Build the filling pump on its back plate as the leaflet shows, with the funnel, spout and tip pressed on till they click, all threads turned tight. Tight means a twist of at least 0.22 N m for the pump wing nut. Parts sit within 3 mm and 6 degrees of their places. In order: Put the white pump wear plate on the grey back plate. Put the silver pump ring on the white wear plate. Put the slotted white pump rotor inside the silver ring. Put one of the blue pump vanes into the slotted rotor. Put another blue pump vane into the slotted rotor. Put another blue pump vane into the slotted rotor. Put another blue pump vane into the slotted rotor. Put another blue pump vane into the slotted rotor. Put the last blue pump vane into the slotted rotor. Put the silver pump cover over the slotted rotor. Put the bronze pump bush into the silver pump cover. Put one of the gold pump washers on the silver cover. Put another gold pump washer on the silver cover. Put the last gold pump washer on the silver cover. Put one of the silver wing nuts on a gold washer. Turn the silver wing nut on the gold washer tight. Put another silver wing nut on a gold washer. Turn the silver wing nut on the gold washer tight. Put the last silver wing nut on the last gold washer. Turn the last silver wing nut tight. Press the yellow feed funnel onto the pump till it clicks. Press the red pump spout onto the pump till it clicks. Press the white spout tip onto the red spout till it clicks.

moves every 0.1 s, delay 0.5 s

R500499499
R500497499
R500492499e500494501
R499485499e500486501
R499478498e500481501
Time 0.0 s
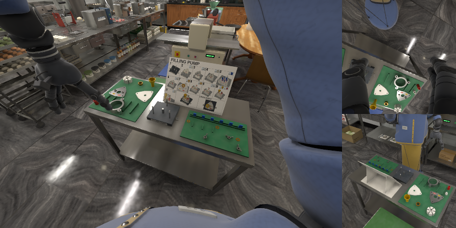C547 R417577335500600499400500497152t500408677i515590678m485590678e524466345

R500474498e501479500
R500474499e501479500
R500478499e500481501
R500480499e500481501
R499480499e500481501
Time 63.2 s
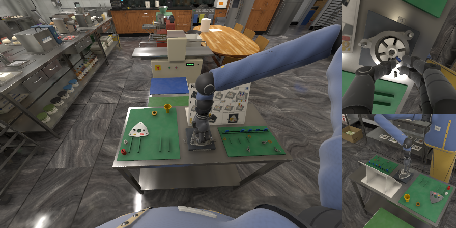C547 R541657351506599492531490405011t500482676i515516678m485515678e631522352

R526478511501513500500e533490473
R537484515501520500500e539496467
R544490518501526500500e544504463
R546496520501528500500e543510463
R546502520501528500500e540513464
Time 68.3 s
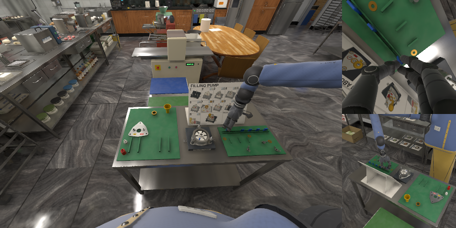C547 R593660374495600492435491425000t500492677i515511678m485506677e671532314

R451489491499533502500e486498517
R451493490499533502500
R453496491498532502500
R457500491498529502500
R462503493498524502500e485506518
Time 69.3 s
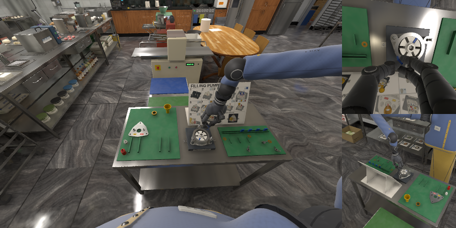C547 R554648367489599496401489502000t500492677i515511678m485506677e658528330

hold
hold
hold
hold
hold
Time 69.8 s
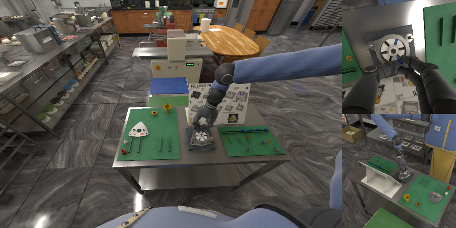C547 R544652365486599497403487522000t500492677i515511678m485506677e652529336

hold
R498501499499500499500
R498503500
R498503500
R499503499
R499503499
R499502499
R499501499
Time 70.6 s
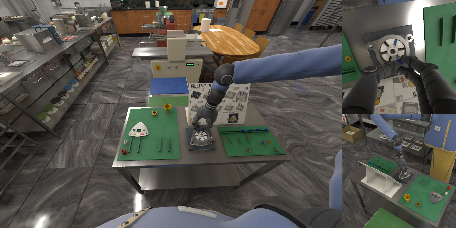C547 R544652365486599496403488522000t500492677i515511678m485506677e651530337

hold
hold
hold
hold
R499503499
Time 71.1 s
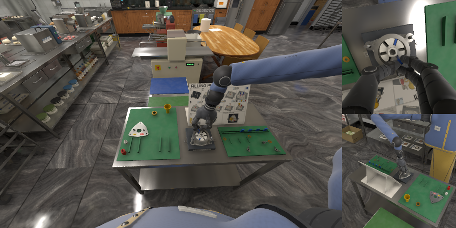C547 R544655365487599496403488522000t500492677i515511678m485506677e651531338

R499506499t500504498i500494498
R499504498t500501500i500498500m500499500
Rt500499500i500501500m500501500
R499499499t500498500i500502500m500502500
Rt500496500i500503499m500504500
Rt500495500i500504500m500505500
Rt500490500i500507499m500507500
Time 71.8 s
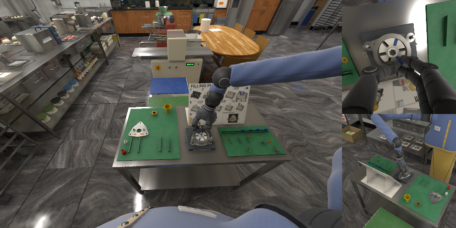C547 R544657366487599496403488522000t500492677i515511678m485506677e651533338

Rt500490500i500503500m500506501
Rt500490501i500499500
Rt500493501i500498500m500503501
Rt500491501i500502500m500505500
R499494499
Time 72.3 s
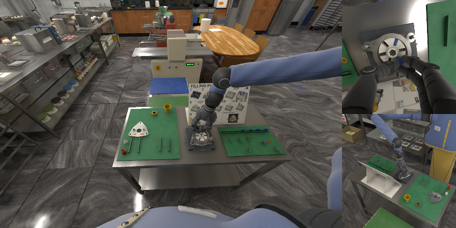C547 R544657365487599496403488522001t500489676i515515678m485510677e651533338

R500487499t500493501
R507480500500498500500t500501500
R516478500500495499500t500504500e513488485
R527479502500491499500t500505500e520488478
R535483504501487499500e524491473
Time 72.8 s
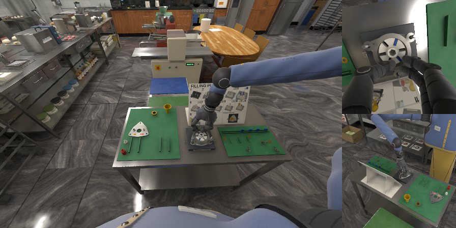C547 R544657366487599496403488522015t500479676i515517678m485517678e651533338

R540488505501484499500e523496473
R541491504501482499500e522498473
R540494504501482499500
R540496505501483498500
R539498504501483498500
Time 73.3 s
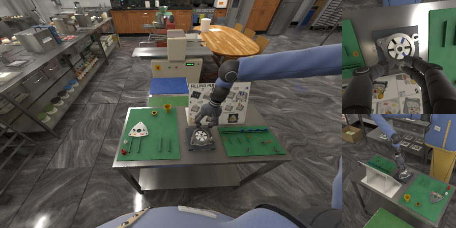C547 R551648366488599495402488514020t500477677i515520678m485520678e656527332

R539500504501482499500e515501478
R539501504501482499500
R539502504501482499500
R539504505501483499500
R540507505501483498500
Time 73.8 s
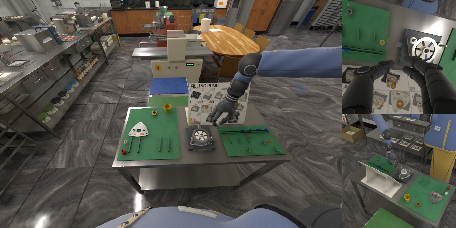C547 R573644369490599494402489482019t500478677i515520678m485520678e668526317

R539510504501483498500e510506485
R539512504501484499500e509504485
R534514504501486499500e507508489
R528517502501489499500e504510494
R519518501501493499500
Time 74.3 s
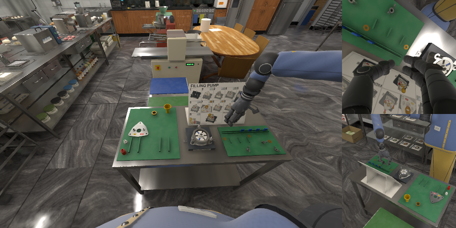C547 R596645372492599493414490450019t500478677i515520678m485520678e676528305

R512517500501497499500
R505513500
R501508499
R499502499
R499499499
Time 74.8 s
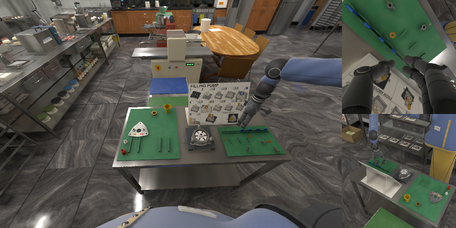C547 R616654375495600492431491428019t500478677i515520678m485520678e680532299

hold
hold
hold
R499504499500499500500
R499509499500498500500
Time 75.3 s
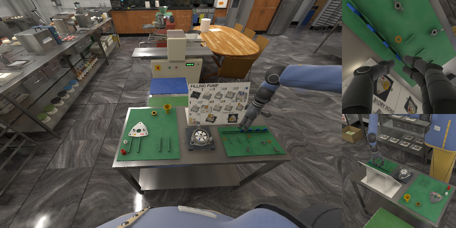C547 R619661375496600493433492426019t500478677i515520678m485520678e680535298

R499511500
R500510500500499500500
R500508499
R499505498
R498502498
hold
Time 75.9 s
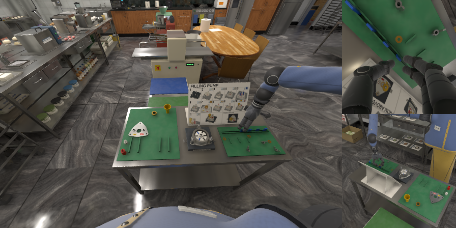C547 R620663375496600493434492425019t500478677i515520678m485520678e680536299

hold
Rt500504500i500496500m500496500
Rt500505500i500495500
Rt500505500i500495500m500496500
Rt500505500i500495500m500495500
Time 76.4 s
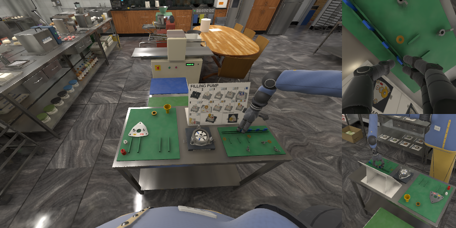C547 R620668375496600493435492425019t500478677i515520678m485520678e679537300

Rt500505500i500495500
Rt500505500i500495500m500495500
Rt500505500i500495500m500495500
Rt500505500i500495500m500495500
Rt500501500i500498500m500500499
Rt500503498i500496498m500499499
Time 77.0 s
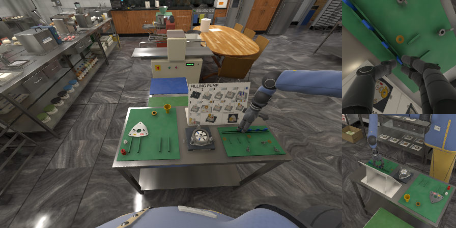C547 R620668375496600493435492425008t500484677i515515678m485515678e679537300

R499498499t500505497i500495497m500498499
R499495499
R499491499t500505498i500494498m500497499
R499488499i500494498
R499487499e499495500
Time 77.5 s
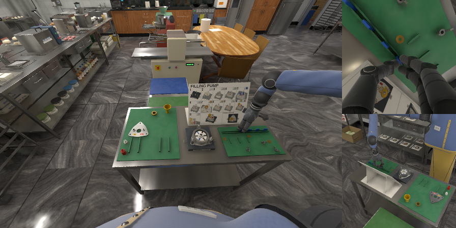C547 R620668375496600493435492425000t500489677i515510679m485509678e679537300

R499489499
R499491499
hold
hold
hold
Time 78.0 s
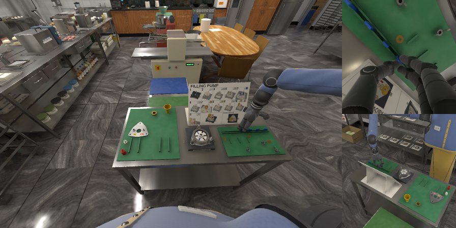C547 R620665375496600493435492425000t500491676i515510678m485506676e680537299

R498492499
R496485499500499500500
R492478497500496500500
R486474494500492500500
R475473490501484500500e497487502
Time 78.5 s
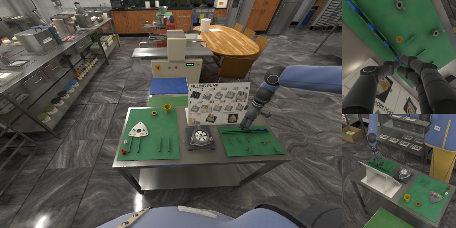C547 R620662375496600493435492425000t500491676i515510678m485506676e680535299

R466473487502475500500
R459476485502467499500
R455481484501462499500
R453486483501458499500e484484523
R453489483501457499500e481483525
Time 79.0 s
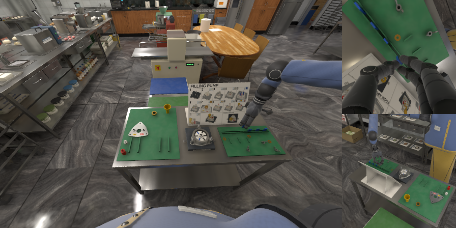C547 R616654374496600493440492421000t500491676i515510678m485506676e680533298

R452492482500457499500e477484529
R452495482500456498500
R452498482499456498500
R452501482498457498500e468490536
R454504483498459498500e464491537
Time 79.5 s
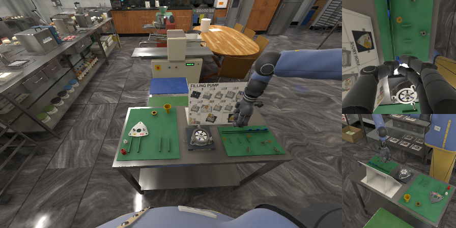C547 R595642367502600496499496400000t500491676i515510678m485506676e674523306

R456507483498462498500e463495536
R462511485499469498500e466501532
R469513487499476499500e471505526
R478514491499485499500
R485514494499492500500
